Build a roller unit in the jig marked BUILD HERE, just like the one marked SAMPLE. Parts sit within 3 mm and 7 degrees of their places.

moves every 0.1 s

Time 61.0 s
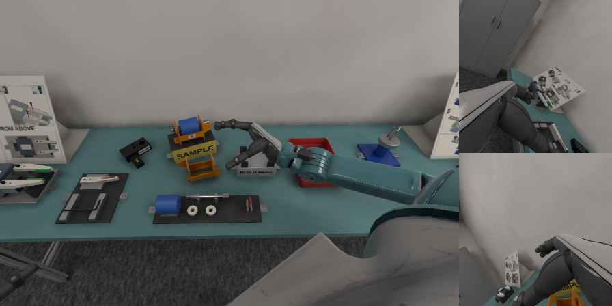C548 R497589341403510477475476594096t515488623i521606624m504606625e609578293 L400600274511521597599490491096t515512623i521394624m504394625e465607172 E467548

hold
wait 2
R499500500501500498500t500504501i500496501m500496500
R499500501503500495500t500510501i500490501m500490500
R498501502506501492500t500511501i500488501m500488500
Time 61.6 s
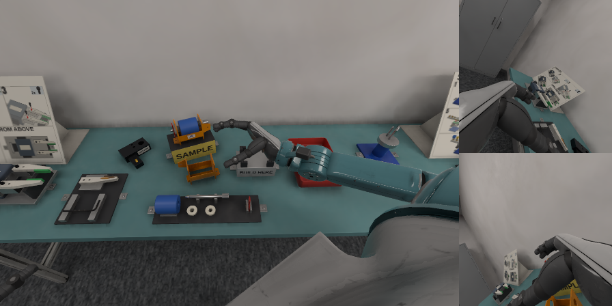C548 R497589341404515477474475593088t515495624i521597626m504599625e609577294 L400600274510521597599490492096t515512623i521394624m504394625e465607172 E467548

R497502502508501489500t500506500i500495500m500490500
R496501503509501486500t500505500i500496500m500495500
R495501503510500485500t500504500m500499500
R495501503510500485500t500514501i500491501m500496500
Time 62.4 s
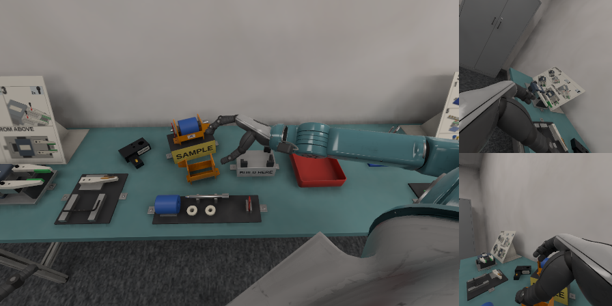C548 R493592343421559483455462581072t515504625i521591626m504591625e609565306 L400600274510521597599490492096t515512623i521394624m504394625e465607172 E467548

R495502504509491487500
R496501504509491487500e492471523
R497501504509492488500e493480516
R497501503509491488500e493485513
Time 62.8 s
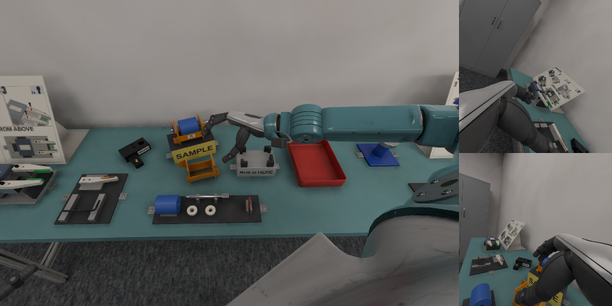C548 R492594345435574483439462569073t515503625i521591626m504591625e606554315 L400600274510521597599490492096t515512623i521394624m504394625e465607172 E467548

R496501503509490488500
R495502503509488489500
R495502502509486490500
R496501502509485491500
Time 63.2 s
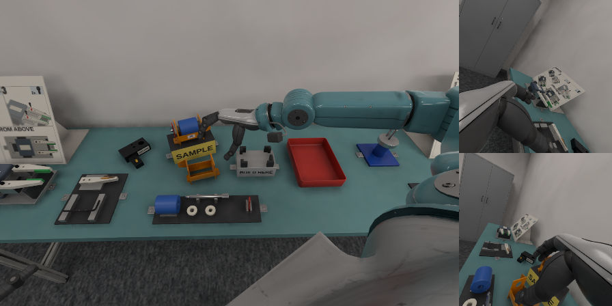C548 R490597343451586484422465552073t515503625i521591626m504591625e601553316 L399601272511521597599490491096t515512623i521394624m504394625e463608169 E467548

R496502502509485492500
R495502502509485492500
R495502502509485492500
R496502502509485492500
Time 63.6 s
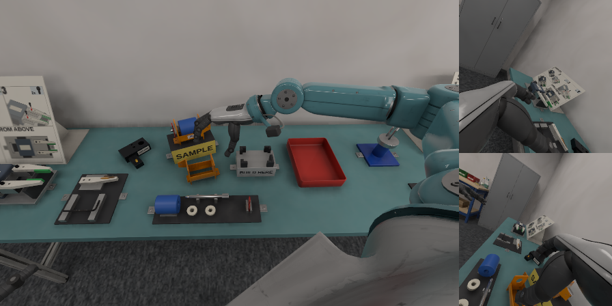C548 R489598344465593486409470528073t515503625i521591626m504591625e596555320 L399601272511521597599490491096t515512623i521394624m504394625e463608169 E467548

R496502502509485491500
R496502502509485492500
R496502502509485493500
R496503502508484494500
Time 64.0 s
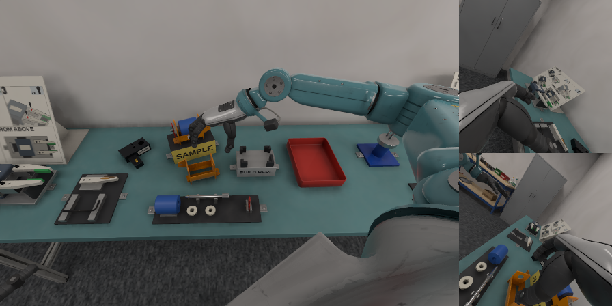C548 R488599345478597492402478503073t515503625i521591626m504591625e589557324 L399601272511521597599490491096t515512623i521394624m504394625e463608169 E467548

R496502502508484495500
R497503502507484496500
R497502502507483496500
R497502501508483495500
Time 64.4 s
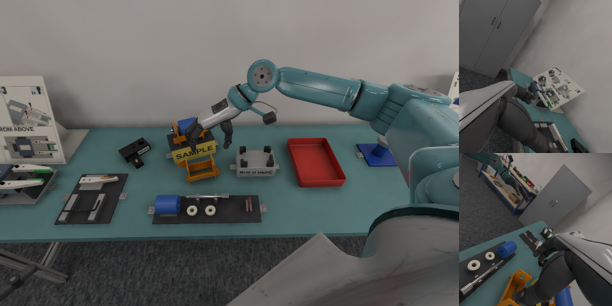C548 R487600346485599498403485480073t515503625i521591626m504591625e582559327 L399601272511521597599490491096t515512623i521394624m504394625e463608169 E467548

R496502501508483495500
R496503502507483496500
R497503502507483496500
R498503501507483496500
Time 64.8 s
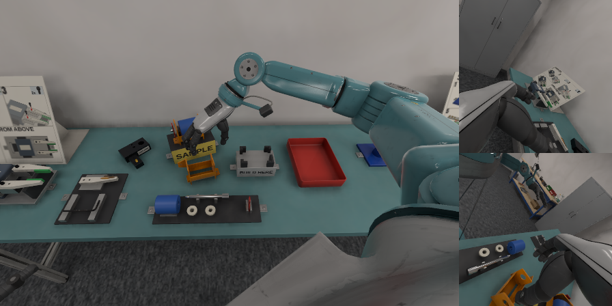C548 R485601347491599506411494455073t515503625i521591626m504591625e575560330 L399601272511521597599490491096t515512623i521394624m504394625e463608169 E467548

R497503501507483496500
R497503502506483497500
R498503502505482498500
R498503502505482498500e485497505
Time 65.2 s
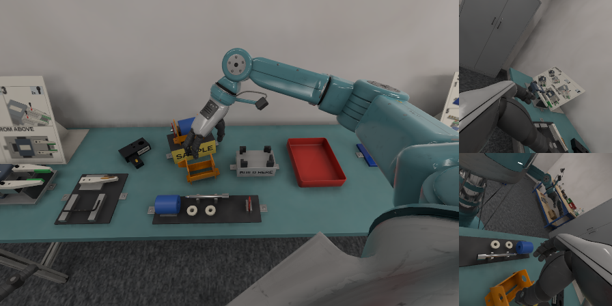C548 R484602348492599513428503431073t515503625i521591626m504591625e568560332 L399601272511521597599490491096t515512623i521394624m504394625e463608169 E467548

R497503502505482498500
R497503502505482499500
R497503501505482499500
R498503501505482499500
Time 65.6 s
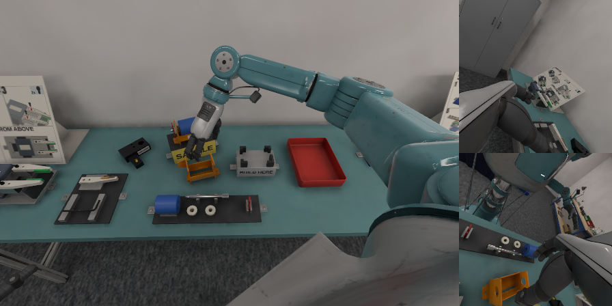C548 R484602352490598518450510414073t515503625i521591626m504591625e562558338 L400600274510521597599490492096t515512623i521394624m504394625e465607172 E467548

R498502502505481498500
R498503502504481499500
R497503502504482500500
R498503503503482500500e487495502
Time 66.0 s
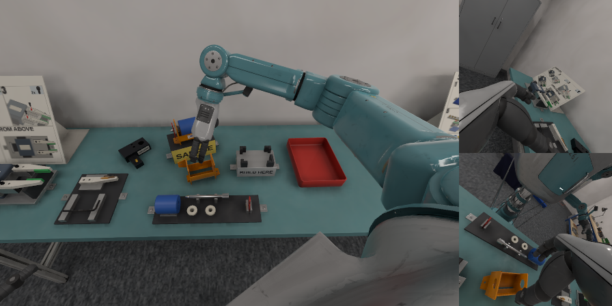C548 R483603353485597520476516404073t515503625i521591626m504591625e556557338 L400600274510521597599490492096t515512623i521394624m504394625e465607172 E467548

R498503503502481500500
R498503503502481501500
R498503503502481501500
R498503503502482501500e487496501
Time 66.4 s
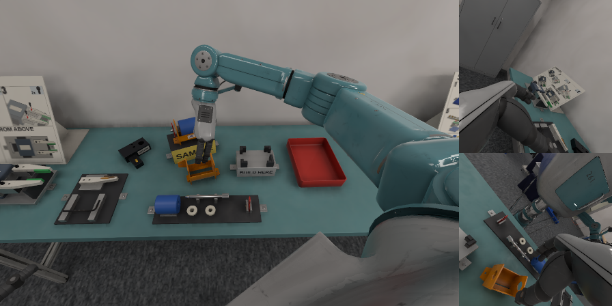C548 R482604354478596517503519402073t515503625i521591626m504591625e550556339 L400600274510521597599490492096t515512623i521394624m504394625e465607172 E467548

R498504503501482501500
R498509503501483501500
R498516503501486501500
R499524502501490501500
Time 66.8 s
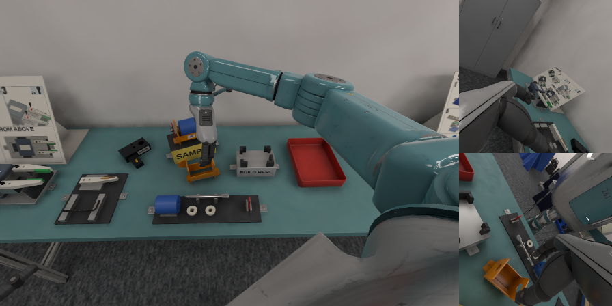C548 R480611352473595513525520405073t515503625i521591626m504591625e545558335 L399601272511521597599490491096t515512623i521394624m504394625e463608169 E467548

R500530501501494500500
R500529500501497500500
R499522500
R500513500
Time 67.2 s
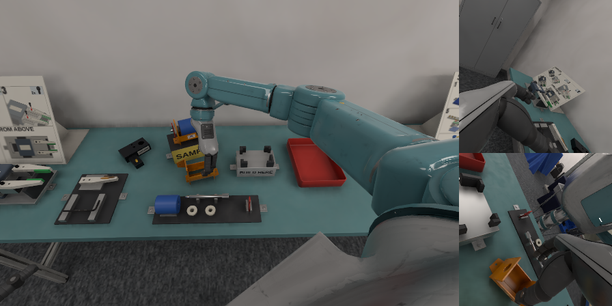C548 R480620355472595512529521407073t515503625i521591626m504591625e543561337 L400600274510521597599490492096t515512623i521394624m504394625e465607172 E467548

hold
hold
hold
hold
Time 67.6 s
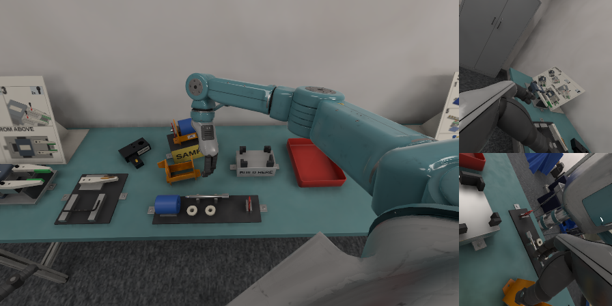C548 R480623352472595513528521406073t515503625i521591626m504591625e542563333 L399601272511521597599490491096t515512623i521394624m504394625e463608169 E467548

hold
hold
B501502500
B507510500
B515522500
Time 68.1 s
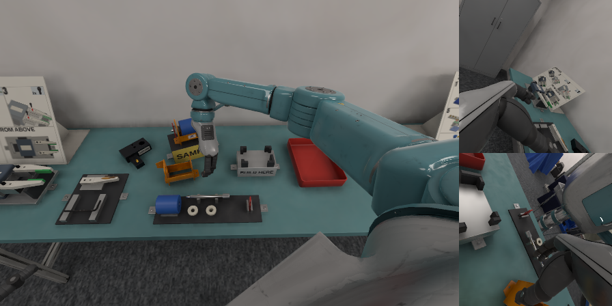C548 R479622352472595513528521406073t515503625i521591626m504591625e541563333 L398601272511521597599490491096t515512623i521394624m504394625e462608169 E467548

B521531501
B521532501
B515523501
B506509500
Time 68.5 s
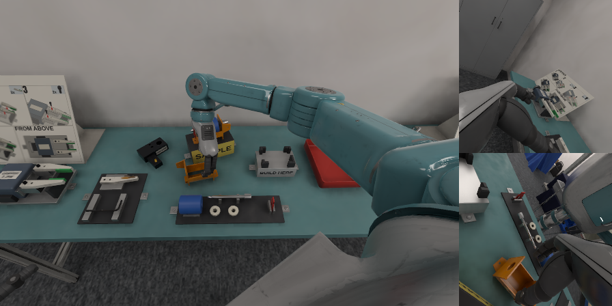C547 R480621351473595513528521406073t515503625i521591626m504591625e543561333 L399600271511521597599490491096t515512623i521394624m504394625e464606168 E467548

R504500500
hold
hold
hold
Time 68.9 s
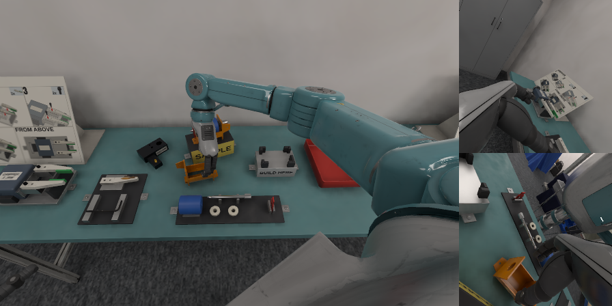C547 R481622353472595513528521406073t515503625i521591626m504591625e543562334 L400600273512521597599490490096t515512623i521394624m504394625e463607169 E467548

hold
hold
R499503500t500499500i500501500
R497508499501501500500t500503500i500498500m500498500
